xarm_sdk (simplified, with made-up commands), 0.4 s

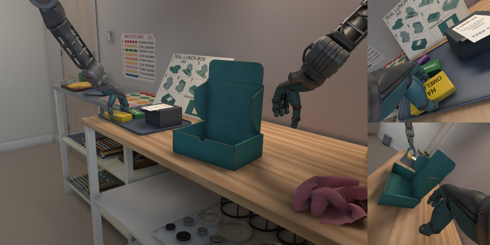R -187 -241 1013, 19 -1 -98, 91 39 17, 60, tips 15 9 125, 21 84 125, 4 84 125, -12 84 122. L 307 375 888, 0 0 -100, -81 58 0, 52, tips 16 -14 124, 21 -81 126, 4 -81 125, -13 -81 122. Base. Camera -1119 -41 1250, 96 9 -27, 9 -100 0
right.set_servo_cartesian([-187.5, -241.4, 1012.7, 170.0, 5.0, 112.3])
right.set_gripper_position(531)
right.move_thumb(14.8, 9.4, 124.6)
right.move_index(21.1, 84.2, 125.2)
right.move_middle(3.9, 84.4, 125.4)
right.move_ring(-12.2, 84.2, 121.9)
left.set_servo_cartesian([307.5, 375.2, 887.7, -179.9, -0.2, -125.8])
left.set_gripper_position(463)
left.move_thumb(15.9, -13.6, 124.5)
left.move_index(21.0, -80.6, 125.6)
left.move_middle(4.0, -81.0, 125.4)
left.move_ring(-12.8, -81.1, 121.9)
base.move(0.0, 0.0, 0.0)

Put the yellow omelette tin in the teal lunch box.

right.set_gripper_position(533)
right.move_thumb(14.9, 9.2, 124.6)
right.move_index(21.1, 84.4, 125.2)
right.move_middle(4.0, 84.5, 125.3)
right.move_ring(-12.2, 83.8, 121.9)
left.set_servo_cartesian([307.5, 374.0, 910.6, -179.9, -0.2, -125.8])
left.set_gripper_position(328)
left.move_thumb(16.7, -43.3, 117.5)
left.move_index(20.1, -62.8, 122.6)
left.move_middle(4.1, -71.2, 123.4)
left.move_ring(-12.8, -78.0, 121.8)
base.move(-0.1, -0.1, 0.0)
